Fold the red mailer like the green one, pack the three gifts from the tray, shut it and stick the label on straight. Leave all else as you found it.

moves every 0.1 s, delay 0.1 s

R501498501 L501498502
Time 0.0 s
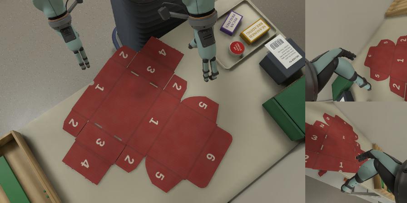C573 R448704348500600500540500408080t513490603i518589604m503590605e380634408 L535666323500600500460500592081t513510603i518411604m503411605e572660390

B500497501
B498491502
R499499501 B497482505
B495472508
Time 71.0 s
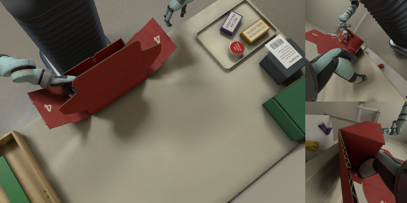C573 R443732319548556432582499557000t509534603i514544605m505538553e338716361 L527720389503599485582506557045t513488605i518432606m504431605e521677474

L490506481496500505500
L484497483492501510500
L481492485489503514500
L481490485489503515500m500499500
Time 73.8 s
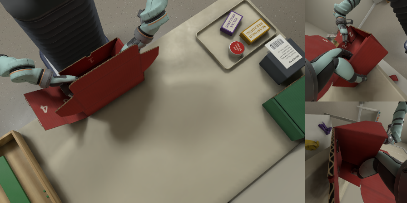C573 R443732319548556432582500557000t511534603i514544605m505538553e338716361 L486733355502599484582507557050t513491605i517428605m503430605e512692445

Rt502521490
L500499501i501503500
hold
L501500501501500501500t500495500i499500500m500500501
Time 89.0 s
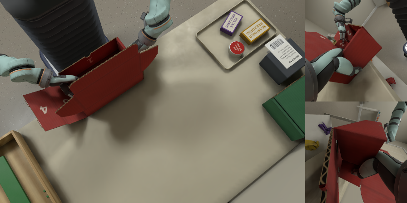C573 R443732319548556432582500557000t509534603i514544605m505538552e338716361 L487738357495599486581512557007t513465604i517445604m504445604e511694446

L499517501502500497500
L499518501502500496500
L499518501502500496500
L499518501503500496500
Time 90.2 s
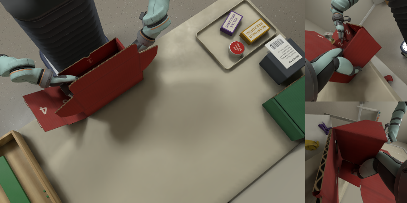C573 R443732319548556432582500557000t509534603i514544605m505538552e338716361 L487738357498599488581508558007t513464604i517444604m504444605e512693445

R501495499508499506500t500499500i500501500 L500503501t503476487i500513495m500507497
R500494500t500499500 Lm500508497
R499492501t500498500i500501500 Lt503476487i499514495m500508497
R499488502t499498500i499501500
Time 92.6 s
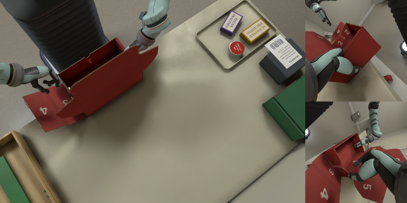C573 R427706320522593469581500559012t512522604i513557605m506537562e334691332 L487738357498599488581508558004t513462603i517446604m504445605e512693445

hold
Rt500499501i500502501m500500501
Rt500493502i500509502m499499509
Rt500481502i501520502m498511529
Rt501475500i504527499m497535540
Rt500475497i502521498m498547534
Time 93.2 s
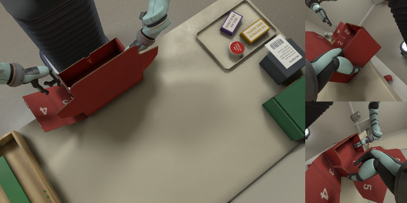C573 R427706320522593469581500559023t512515606i513566607m505536573e334691332 L487738357498599489581508558004t513462603i517446604m504445605e512693445

Ri504514497m500539516
Rm501522502
Rt500496499m501513499
hold
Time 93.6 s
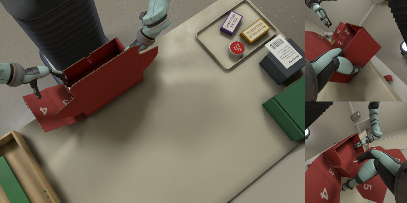C573 R427706320522593469581500559080t512491603i517588605m503582606e334691332 L487738357498599489581508558004t513462603i517446604m504445605e512693445

R494500497501500500500t500509501i500496500m500495500
R477503484505499501500t500515501i500491500m500488500
R461506473509499502500t500515501i500489500m500488500e474491505
R454506469510499502500t500512500m500488500e474490506
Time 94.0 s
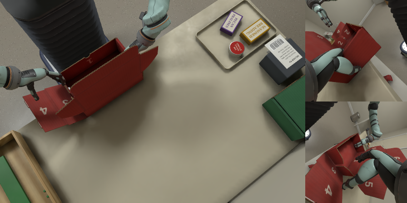C573 R422707317521594473581499559073t513497604i517583606m504582605e330689333 L487738357498599488581508558004t513462603i517445604m504445605e512693445

R454507468509499503500t500505500i500492499m500495500e478488504
R455507468509499503500t500504500i500495500m500495500e483487501
R460509469509499503500i500499500m499500500
R474514473507499502500t500507500i500498501m500498500
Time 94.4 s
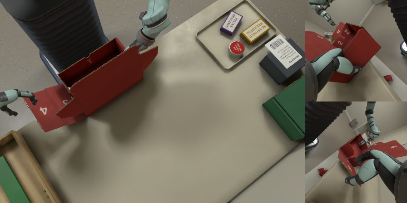C573 R402711304519597487580492560052t513508605i517572605m504572605e320685335 L487738357498599489581508558004t512462603i517446604m504445605e512693445

R490519479505499501500t501500500i500499500m500499500
R505522485503499500500t500505500i500495500m500498500
R515520492503499497500t500498500i500499500
R520510502506499491500
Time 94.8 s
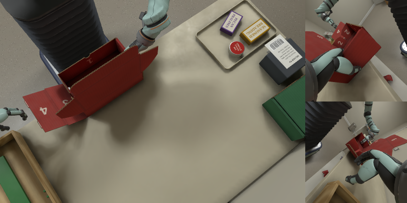C573 R396719294519598497579487560047t513511605i517570605m504571605e324685333 L487738357499599489581508558004t512462603i517446604m504445605e512693445

R520500511509498487500t500497500
R520493515510498487500
R521491516509498488500
R522489516508498489500
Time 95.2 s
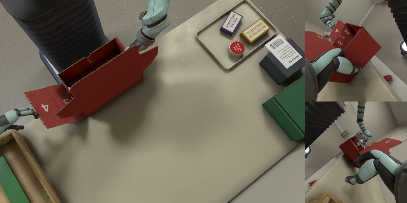C573 R405721298535593509573467559048t513509605i517570606m503570605e330691334 L487738357499599489581508558004t512462603i517446604m504445605e512693445

R522489516508498489500
R522490517508498489500
R522491517508498489500
R523495518508498489500
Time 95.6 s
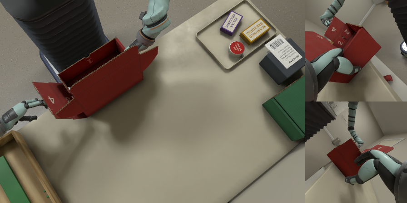C573 R416716305550584521564448556048t513509605i517570606m503570605e335695336 L487738357498599489581508558004t512462603i517446604m504445605e512693445

R523500518508498490500
R523503518507499491500
R523505518506499492500
R523506518505499494500
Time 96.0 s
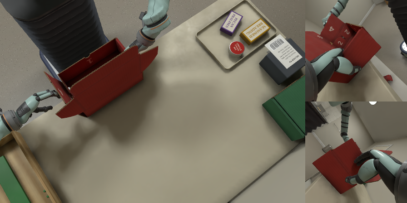C573 R427716313561572532553432551048t513509605i517570606m503570605e342701339 L487738357498599489581508558004t512462603i517446604m504445605e512693445

R522505517
R520504516499500501500
R516504514495501506500
R511505510491502511500i501503500
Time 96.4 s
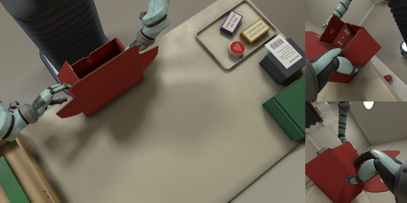C573 R436718320564568535550428549047t513509605i517567606m503570605e348706342 L487738357499599489581508558004t512462603i517446604m504445605e512693445

R507505507489503514500
R504504505488503515500i501502499
R503504504488503515500
R502505503488503515500
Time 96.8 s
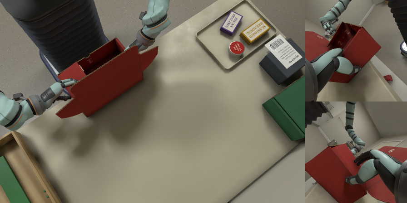C573 R439721322550584522564447556049t513509605i518570605m503570605e347704341 L487738357498599489581508558004t512462603i517446604m504445605e512693445

R502508502488503515500
R501513502489503516500
R501518502489503516500
R500523502489502515500i499499501e509499498
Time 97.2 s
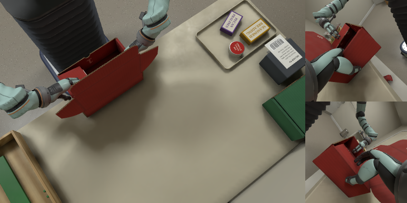C573 R440726323529596504576474560049t513509605i518571605m503570605e347700336 L487738357498599489581508558004t512462603i517446604m504445605e512693445

R500522502490502513500
R500513501494501507500i499498501
R499503500498500502500
Ri500497500
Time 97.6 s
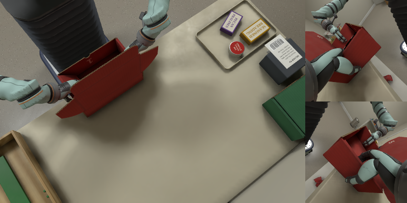C573 R439734323512599491580496559049t513509605i517571605m503570605e350699336 L487738357498599488581508558004t512462603i517446604m504445605e512693445

hold
R500500500t500504500i500501500
R499501499503500501500t500505500
R498503498505500502500
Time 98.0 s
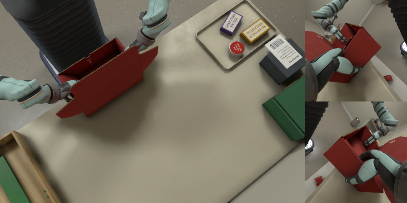C573 R439735323511599491580496560049t513509605i517571605m503570605e350699336 L487738357498599488581508558004t512462603i517446604m504445605e512693445

R498503498504500501500t500504500
R497503498502500499500t500504500i500501500
R497503498t500504500
R497502499t500504500
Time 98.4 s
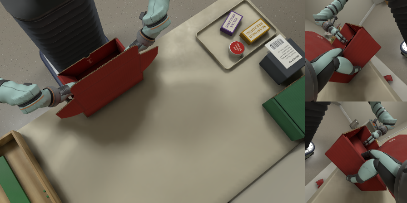C573 R439736322511599497580493559045t513514605i517573606m503571605e350699336 L487738357498599488581508558004t512462603i517446604m504445605e512693445

R497502499t500504500m500499500
R497501498t500504500i500501500
R497500498m500499500
R497500499t500503500m500499500
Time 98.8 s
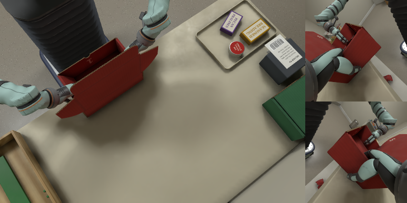C573 R438737321511599497580493559041t513519605i517573606m503571605e350700336 L487738357498599488581508558004t512462603i517446604m504445605e512693445

R497499499501500499500t500503500m500499500
R498499499t500503500i500501500m500499500
R499499499501500499500t500504500m500499500
R499499500502499498500m500499500
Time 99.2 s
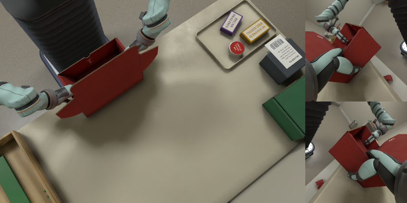C573 R437737321512599498580492559039t513522605i517574606m503573605e349700336 L487738357498599488581508558004t512462603i517446604m504445605e512693445

Rt499503500i500501500m500499500
R499499500501500498500t499503500m500499500
Rm500499500
Rt500503500i500501500m501500500
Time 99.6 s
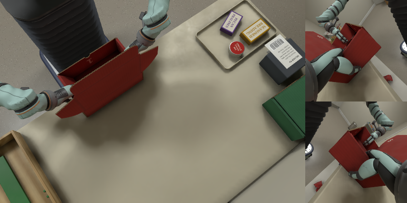C573 R437737321515599500579488560036t513526605i517576606m503574605e348700337 L487738357498599488581508558004t512462603i517446604m504445605e512693445

Rt500504500
hold
Rt500500499m500499500
Rt501510496i500492500m500495499
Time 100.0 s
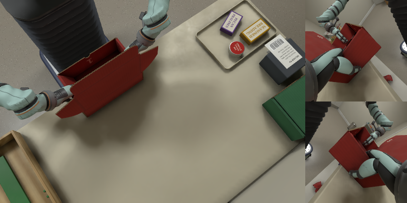C573 R437737321515599500579488559035t513528605i517577606m504575605e348700337 L487738357498599488581508558004t512462603i517446604m504445605e512693445

R499498500501500499500t502520491i500485500m500491499
R499498500502500497500t503525488i500481499m500489498
R500497500503499496500i500486499m500492499
R500496501504499495500t503523489i500486498m500493499
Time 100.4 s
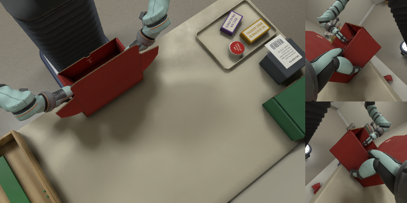C573 R436737320518598502579484559023t513533603i518569606m504569605e348701337 L487738357498599488581508558004t512462603i517446604m504445605e512693445

R501496502503500495500
R501496502503500496500
R501495501503499496500t503523489
hold
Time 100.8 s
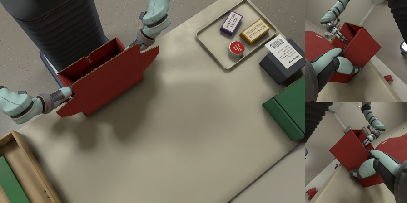C573 R436736320523597507578477559022t513533603i518568606m504568605e347702338 L487738357498599488581508558004t512462603i517446604m504445605e512693445

R501496502501500498500
hold
hold
R502498502502499498500
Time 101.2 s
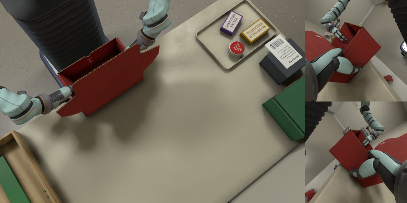C573 R436736320525597507577476559022t513533603i518567606m504567605e347702338 L487738357498599488581509558004t512462603i517446604m504445605e512693445

R502499503502499497500
R503499503502499496500
R504499504503499496500
R504499505
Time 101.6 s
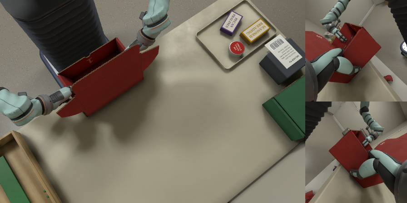C573 R436736320527596509576473559022t513532604i518566605m504567605e347702339 L487738357498599488581508558004t512462603i517446604m504445605e512693446

R504499505502500497500t503524489i499491499m500497499
R504499504502500497500
R504499504
R504498504501499498500
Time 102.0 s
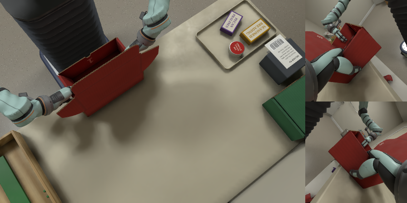C573 R437737321529595511576470558022t513531604i517565606m504566604e348703340 L487738357498599488581508558004t512462604i517446604m504446605e512693446

hold
hold
R503498504498500503500t502519492i500497499m500501500
R503498504495501507500t502515495i500501500m500502501
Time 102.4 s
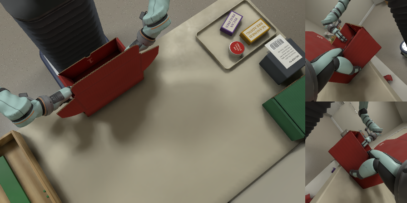C573 R437737321529595511576471558022t513531604i517565606m504566604e348703340 L487738357499599489581508558004t512463604i517446604m504446605e512693446

R504498504492501510500t501511497i500502500m500503501
R504498504491501511500t501508497i500503500
R504499504491501511500t501507498i500503500
R503499503492501510500t501506498i500503500m500501500
